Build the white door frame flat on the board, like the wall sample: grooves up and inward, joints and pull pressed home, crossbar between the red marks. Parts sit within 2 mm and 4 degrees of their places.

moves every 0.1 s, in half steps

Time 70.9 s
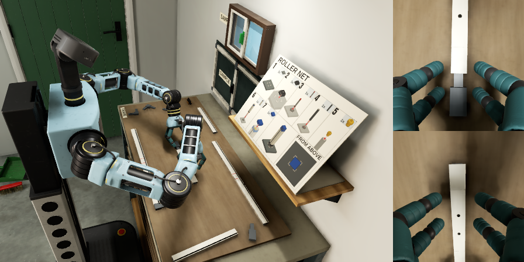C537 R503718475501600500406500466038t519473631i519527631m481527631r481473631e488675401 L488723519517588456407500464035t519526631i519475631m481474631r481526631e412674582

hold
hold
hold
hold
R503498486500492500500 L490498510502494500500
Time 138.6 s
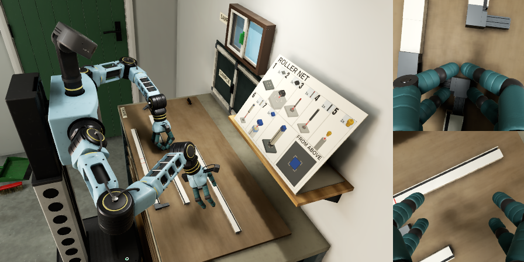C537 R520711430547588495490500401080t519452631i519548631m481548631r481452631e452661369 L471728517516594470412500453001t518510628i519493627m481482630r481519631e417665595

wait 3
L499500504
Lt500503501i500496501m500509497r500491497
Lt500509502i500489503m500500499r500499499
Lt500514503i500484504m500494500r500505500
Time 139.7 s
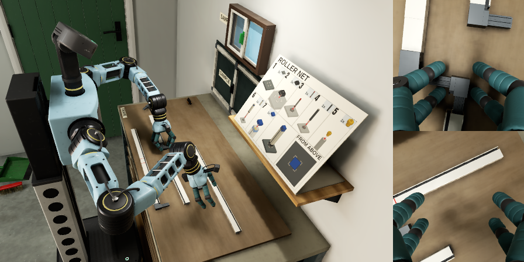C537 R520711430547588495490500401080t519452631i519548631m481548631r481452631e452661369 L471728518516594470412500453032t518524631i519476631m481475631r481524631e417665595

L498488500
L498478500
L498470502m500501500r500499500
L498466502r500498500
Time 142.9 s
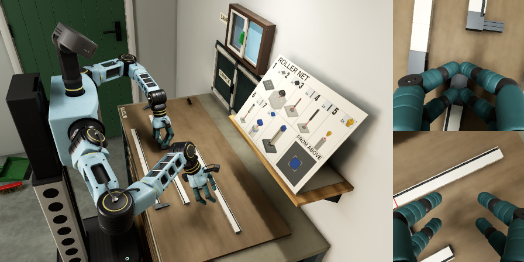C537 R520711430547588495490500401040t519474631i519530631m481530631r481470631e452661369 L471723518516594470412500453000t518508629i519495629m481494629r481507629e417661596

Rt500505500i500495500m500495500r500505500 Lt500503501i500497501m500497501r500503501
Rt500505500i500495500m500495500r500505500 Lt500500501i500501500m500501500r500499500
Rt500504500i500495500m500495500r500505500 Li500501500
Rt500504500i500495500m500495500r500506500 Lt500496499i500506498m500507498r500493498
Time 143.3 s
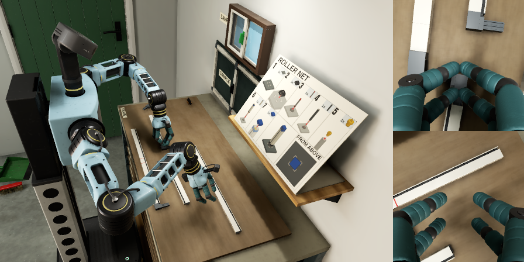C537 R520711430547588495490500401030t519479631i519525631m481525631r481475631e452661369 L471723518516594470412500453000t518509630i519494630m481493630r481508630e417661596

Rt500504500i500495500m500495500r500505500 Lt500501501i500496502m500497502r500502502
Rt500504500i500495500m500495500r500505500
Rt500504500i500495500m500495500r500505500 Li500496501m500497501r500502501
Rt500504500i500495500m500495500r500505500
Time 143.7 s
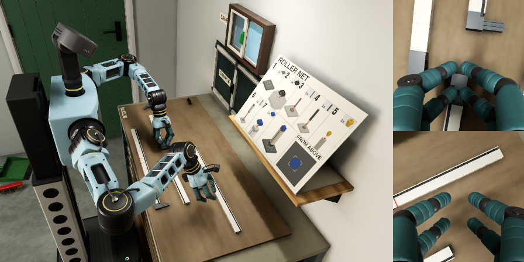C537 R520711430547588495490500401018t519484631i519519631m481518631r481482631e452661369 L471723518516594470412500453002t518510631i519491631m481491631r481509631e417661596

Rt500504500i500495500m500495500r500505500
Rt500504500i500495500m500495500r500505500
Rt500504500i500495500m500495500r500505500
Ri500495500m500495500r500505500
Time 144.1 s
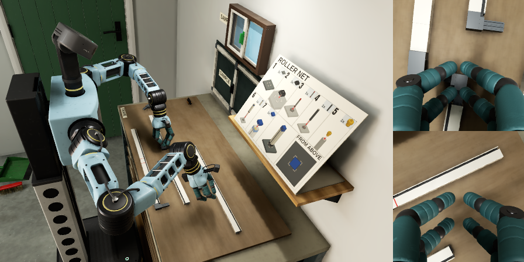C537 R520711430547588495490500401008t519489631i519513631m481513631r481487631e452661369 L471723518516594470412500453003t518510631i519491631m481491631r481509631e417661596

Ri500496499m500496499r500504499
Rt500505498i500492497m500492497r500509497
Rt500501500i500497499m500497499r500503499 L497498505500494500500
Rt500504499i500494498m500494498r500506498 L493498513502484500500
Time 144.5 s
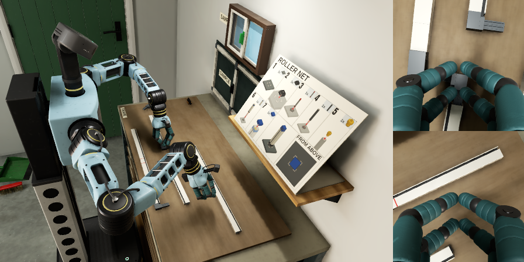C537 R520711430547588495490500401000t519492630i519508630m481508630r481493630e452661369 L471723518516594471413500451003t518510631i519491631m481491631r481509631e417661596

R494500507502502502500t500498501i500502501m500502501r500497501 L487498530507462504500
R488500518501506504500 L479500551510436508500
R476502542502516511500 L472500570513412513500
R460506571504526517500m500501501 L467500583514392520500
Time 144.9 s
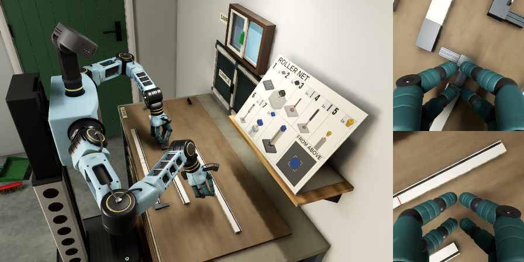C537 R518712433544590494485500401002t519491631i519509630m481509630r481491631e453663370 L468723526520596482434499425003t518510631i519491631m481491631r481509631e414660598

R445512600507536526500i500501501 L467500593513382523500
R433516625510546531500 L466500597511376525500
R426516639511552535500e596566620 L466498599508376528500
R420516648513554536500e589544624 L463498600504376530500
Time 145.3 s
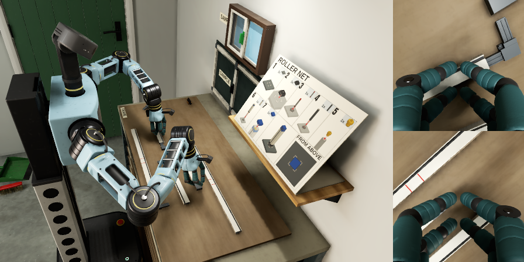C537 R508715452526596490462501408003t519491631i519510631m481509631r481490631e467673383 L463723541513599498493499400003t518510631i519490631m481491631r481509631e408659601

R418516650517554534500e578514618 L463498600499374531500
R416516649519554533500e566496609 L463500600494374527500
R416516647524556532500e551502603 L465500601490374526500
R416516645526556530500 L465500603485376523500
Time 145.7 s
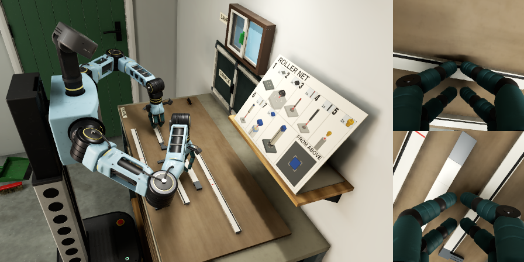C537 R494717475507600495437500423003t519491631i519510631m481509631r481490631e478675401 L457723557499600498557499418003t518510631i519490631m481491631r481509631e399659605

R416518645528556529500 L465500603481376522500
R416520645531556527500 L463500602478376518500
R419520644533556526500 L461500600477376513500
R419522642536556522500 L461500600475376509500
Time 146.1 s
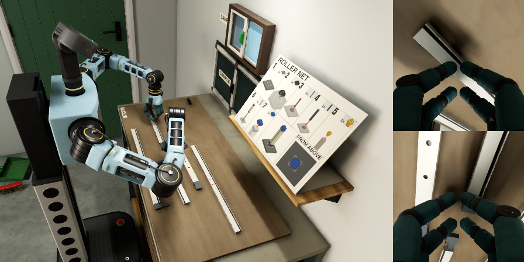C537 R481720498493599510417500445003t519491631i519510631m481509631r481490631e480681416 L452723573496598483596499471003t518510631i519490631m481491631r481509631e384659608

R426526629535552518500 L463506594474384505500
R435536608532544513500 L467516583477398501500
R452538579525532510500 L475526564482420500500
R471536549517520506500 L483530539490448500500
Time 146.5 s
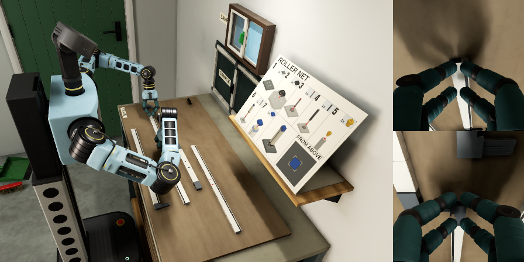C537 R471725515490596526406500465003t519491631i519510631m481509631r481490631e478688425 L447726585508595471597500524003t518510631i519490631m481491631r481509631e369659608

R486528528 L492526517496472499500
R492516517 L498516498498488500500
R495508515 L502506490
R492502517 L501502488
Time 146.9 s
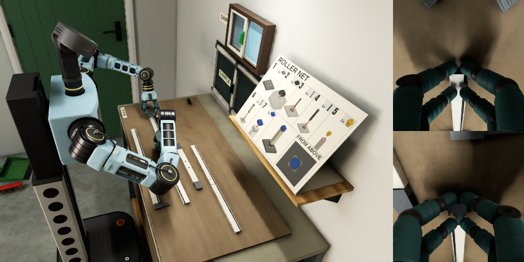C537 R470728518490595529405500467003t519491631i519510631m481509631r481490631e477690427 L447728586510595471594500533003t518509631i519490631m481491631r481509631e366659607

R492500519 L501500488
R491500521 L503500488
R491498521 L503500486
R490498525 L503500484
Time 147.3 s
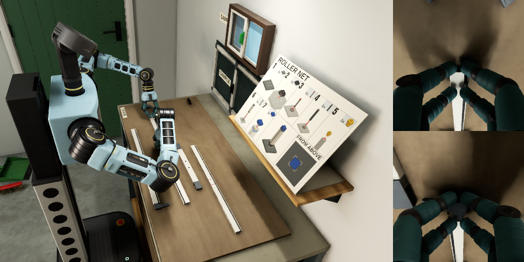C537 R469728521490595528405500468003t520491631i519510631m481509631r481490631e477690430 L447728585510595471594500533002t519509631i519491631m481491631r481509631e367659607

R490498526 L503500484
R490498528t498500501 L504500482i500500501
R487498532 L505500479i500499501m500499500
R484498533 L506500475
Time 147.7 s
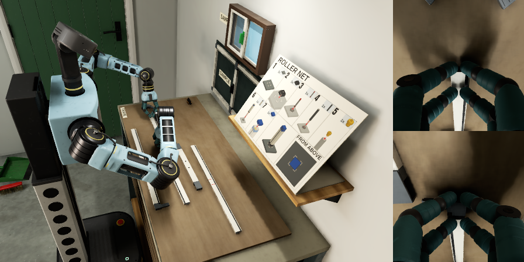C537 R469728523491596527405500468003t519491631i519510631m481509631r481490631e477690433 L447728585510596472594500533002t519510631i519492630m481492631r481509631e367659607

R485498531
L506500475m500498501
R489498520 L506500475i500498502
Rt498500500 Lm500497501
R490498516 L505500477i500497502
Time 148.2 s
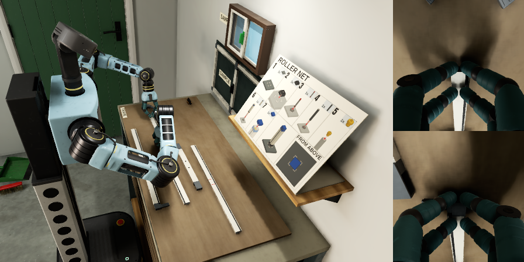C537 R468728525491596526405500467003t519491631i519509631m481509631r481490631e477690435 L447728585509596473594500533002t519510631i519492630m481492630r481509631e367659607

R492498510 L504500482t499500500
R493498503t497500499 L500500490i500496502
R497498495 L499500496m500497501
R499498487 L495500503i500496502m500500501
